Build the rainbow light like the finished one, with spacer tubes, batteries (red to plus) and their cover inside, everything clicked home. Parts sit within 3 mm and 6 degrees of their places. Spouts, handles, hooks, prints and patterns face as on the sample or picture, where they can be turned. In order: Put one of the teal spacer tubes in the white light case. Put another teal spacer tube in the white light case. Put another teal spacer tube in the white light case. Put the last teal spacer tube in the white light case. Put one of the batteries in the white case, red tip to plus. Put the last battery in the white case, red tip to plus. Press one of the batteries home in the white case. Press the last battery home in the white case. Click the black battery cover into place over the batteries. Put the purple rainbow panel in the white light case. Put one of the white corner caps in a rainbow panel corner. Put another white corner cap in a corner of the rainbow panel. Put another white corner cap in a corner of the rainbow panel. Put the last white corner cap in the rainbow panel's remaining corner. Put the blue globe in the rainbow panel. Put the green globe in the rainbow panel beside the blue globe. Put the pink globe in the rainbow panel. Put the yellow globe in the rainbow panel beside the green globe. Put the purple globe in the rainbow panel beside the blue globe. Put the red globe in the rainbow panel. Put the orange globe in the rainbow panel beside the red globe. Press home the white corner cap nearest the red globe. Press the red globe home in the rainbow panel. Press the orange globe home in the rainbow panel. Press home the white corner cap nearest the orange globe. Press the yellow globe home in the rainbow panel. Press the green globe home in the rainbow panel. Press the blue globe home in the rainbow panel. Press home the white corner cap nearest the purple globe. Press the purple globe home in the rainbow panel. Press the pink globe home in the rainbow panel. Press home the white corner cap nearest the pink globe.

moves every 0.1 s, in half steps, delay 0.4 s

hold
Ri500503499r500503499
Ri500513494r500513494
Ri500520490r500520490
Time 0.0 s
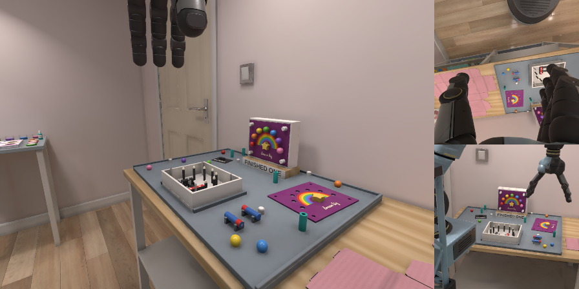C512 R486481319500600500459500591152t500408676i530590678m500590678r470590678e393344310

Ri500527483r500527483
Ri500521485r500521485
Ri500514489r500514489
Ri500507494r500507494
hold
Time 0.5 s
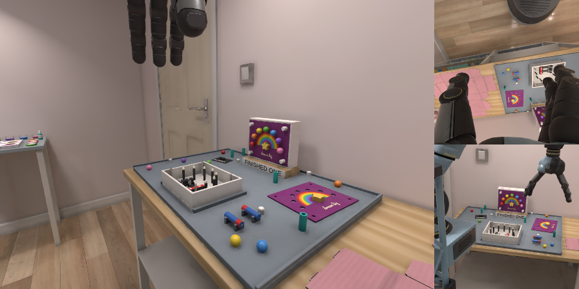C512 R486481319500600500459500591152t500407676i530610668m500590678r470610668e393344310

hold
Rt500504500m500497500
R502502500t500507500m500493500
R505506503500502500500t500510500m500490500
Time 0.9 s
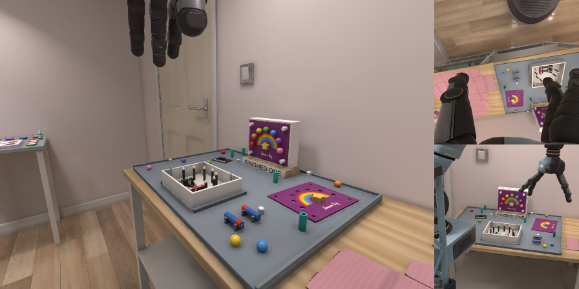C512 R486481319500600500459500591152t500407676i530624657m500590678r470624657e393344310

R511512504t500510499m500490499
R515516507500504500500t500509499m500490499
R519520508500506500500t500508500m500490500
R522522511500506500500t500507500m500490500
R526528512502508500500t500506500m500489500
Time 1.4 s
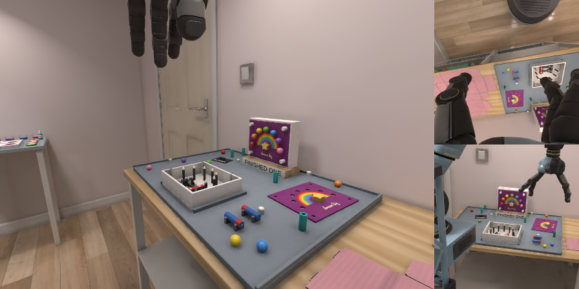C512 R487482320500600500460500592141t500416676i530624657m500581679r470624657e395345310

R530534513502508500500t500507500m500489500
R534538513502510500500t500507500m500489500
R537542518500512500500t500508499m500489500
R541546519500512498500t500509500m500489500
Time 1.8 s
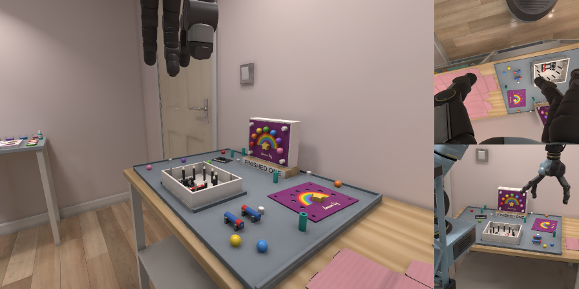C512 R491486321500600500463500593119t500426676i530624657m500568678r470624657e401348309

R545548520500512498500t500509500m500489500
R545550518502512500500t500509500m500488500
R545550520502512500500t500509500m500488500
R545550520500512498500t500509500m500488500
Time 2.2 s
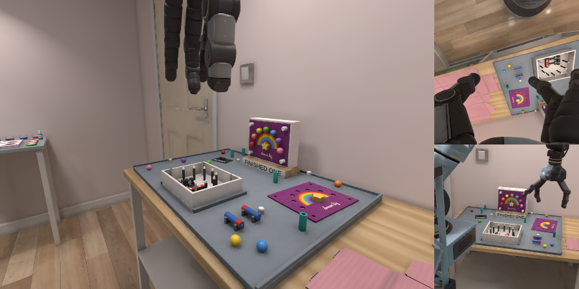C512 R498494325499600501471499596097t500434676i530624657m500554678r470624657e411355310

R544550522500514498500t500509500m500489500
R544550522502514498500t500510500m500489500
R547552520502512498500t500511500m500488500
R545550518500512498500t500511500m500494500
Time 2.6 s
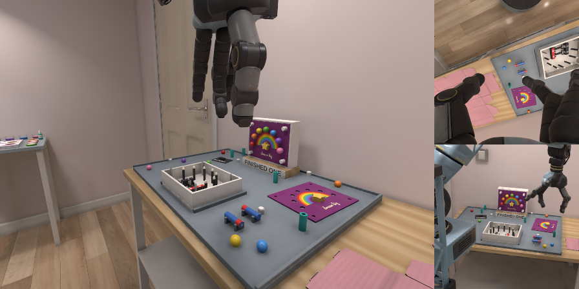C512 R507504328498600502479498598073t500444676i530624657m500540678r470624657e422363311

R545550520500512498500t500512500m500495500
R543550520500514498500t500512500m500496500
R543552520502514498500t500512500
R543552520502512498500t500512500
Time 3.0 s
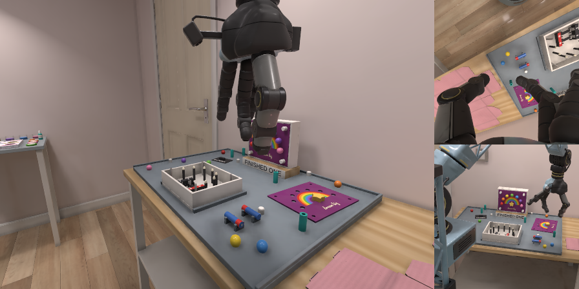C512 R517515333499600503488497599048t500455676i530624657m500527678r470624657e432373314

R545552520502512498500t500504499i500499501m500493498r500499501
R545552520500512498500t500512496i500494505m500480493r500494505
R541550519500512498500t500503500i500501500m500501501r500501500
R537548518500510498500t500506499i500500501m500498499r500500501
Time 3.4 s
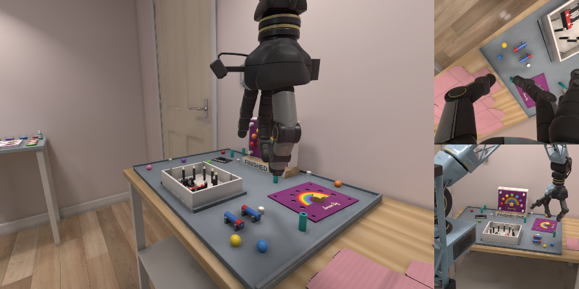C512 R526525337499600504498496600031t500468676i530624657m500522678r470624657e441383316

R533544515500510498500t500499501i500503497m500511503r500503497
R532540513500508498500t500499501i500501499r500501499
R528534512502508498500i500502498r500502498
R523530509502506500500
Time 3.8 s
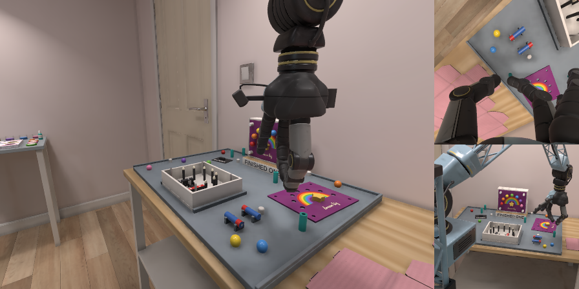C512 R535536341500600505507495600014t500477675i530623659m500514676r470623659e449394320

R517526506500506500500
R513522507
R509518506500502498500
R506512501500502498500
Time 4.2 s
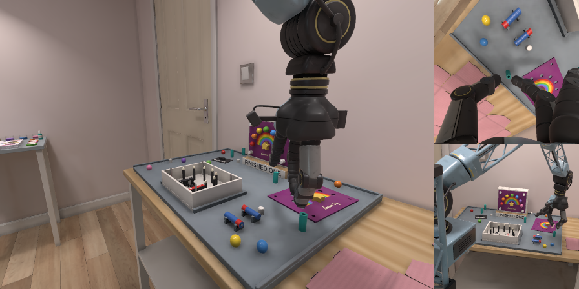C512 R541544343500600505513495599022t500476676i530622659m500521678r470622659e454403322

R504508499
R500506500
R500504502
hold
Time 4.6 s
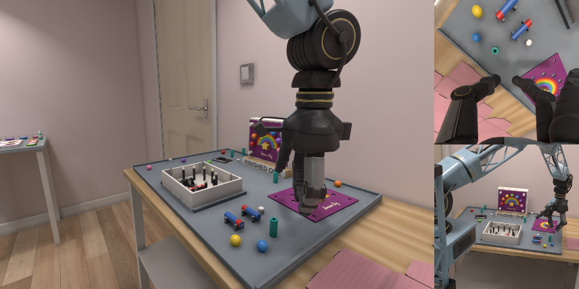C512 R543548345501600505515495599022t500476676i530623658m500522678r470623658e455407323

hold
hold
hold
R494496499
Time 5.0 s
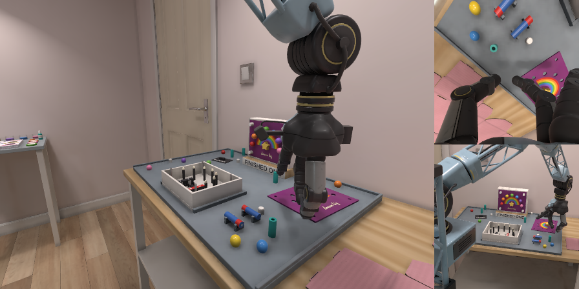C512 R544549345501600505515495599022t500476676i530623658m500522678r470623658e456407323

R487494495
R471490492
R460488487
R446488484
R442492483
R448500485
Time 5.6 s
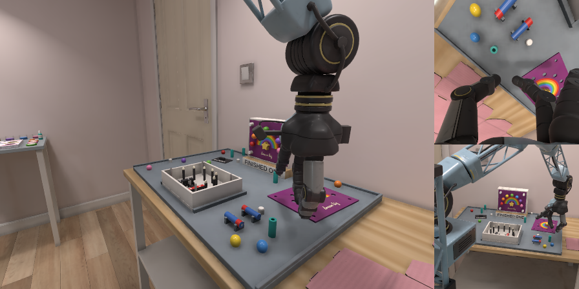C512 R542549344501600505515495599022t500476676i530623658m500522678r470623658e454404323

R463510490
R481514494
R494512499
R500504500
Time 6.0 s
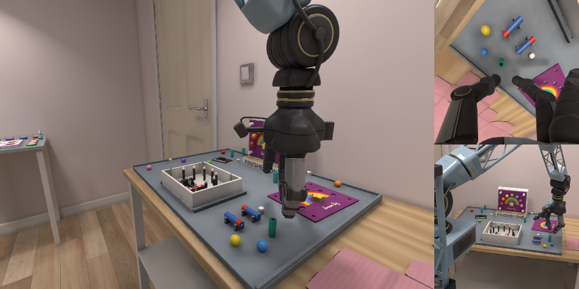C512 R533547341501600505515494599022t500476676i530623658m500522678r470623658e451397321

hold
hold
hold
hold
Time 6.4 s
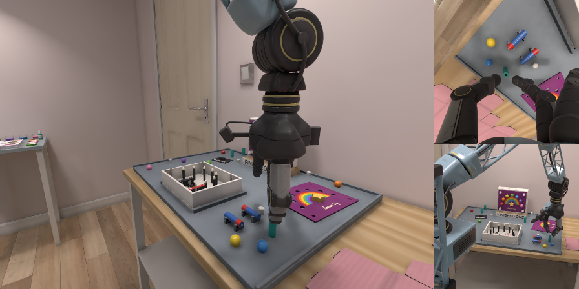C512 R528549340501600505515494599022t500476676i530623658m500522678r470623658e450396320

R500508500
R500514500
R498520500
R500522500
R498520500
R500514500
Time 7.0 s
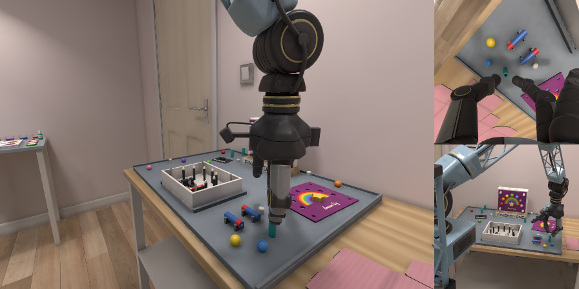C512 R528550340501600505515495599022t500476676i530623658m500522678r470623658e451397320

R500508500
R500504500
hold
hold
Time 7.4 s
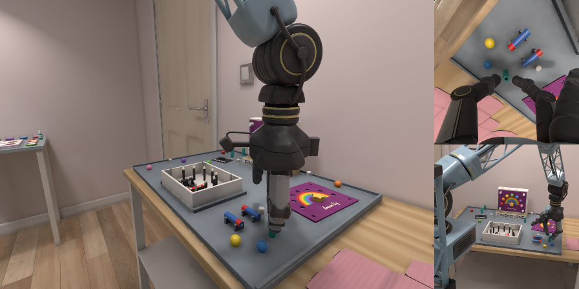C512 R528554340501600505515495599022t500476676i530623658m500522678r470623658e452399320

hold
Rt500503500i500502498m500498500r500502498
Rt500505500m500496500
Rt500505500
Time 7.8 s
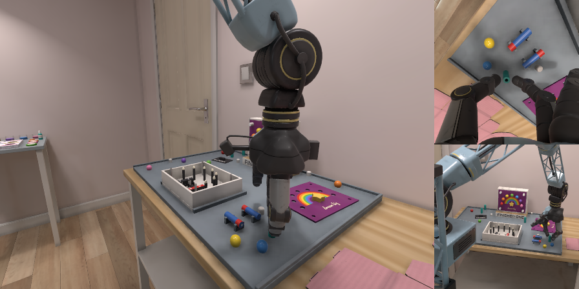C512 R528555340501600505515495599022t500476676i530623658m500522678r470623658e452400320

Rt500505500i500502498m500496500r500502498
Rt500505500m500496500
Rt500505500m500496500
Rt500502499i500502498m500497499r500502498
Ri500499501m500496498r500499501
R500496500i500498502r500498502
